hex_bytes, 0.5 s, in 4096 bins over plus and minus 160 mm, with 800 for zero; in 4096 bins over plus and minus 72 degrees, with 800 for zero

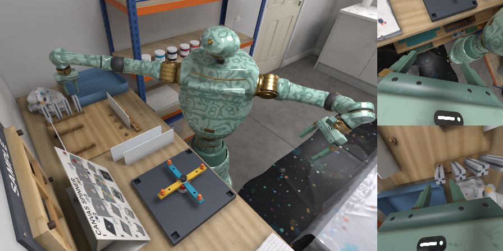R -630 766 1073, 0 100 2, -79 1 -62, 44. L 514 660 606, -56 83 -3, -7 -1 100, 110. Base. Camera 934, 3 68 73, 100 -4 0

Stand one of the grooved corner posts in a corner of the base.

8227FD8E37F380480199B800800800800800800000800800800
